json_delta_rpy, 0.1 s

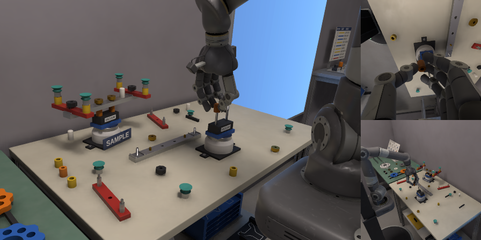R 419 -42 184, 5 -25 -97, 99 -14 9, 14, tips 0 -17 175, 30 12 176, 0 20 179, -30 11 176. Base. Camera -74 634 428, 64 -68 -34, -71 -70 6

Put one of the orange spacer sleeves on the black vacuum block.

{"arm": {"position": {"x": 6.7, "y": -9.9, "z": 7.0}, "rotation": {"roll": 0.0, "pitch": -0.3, "yaw": 2.3}, "grip": 0.00}}
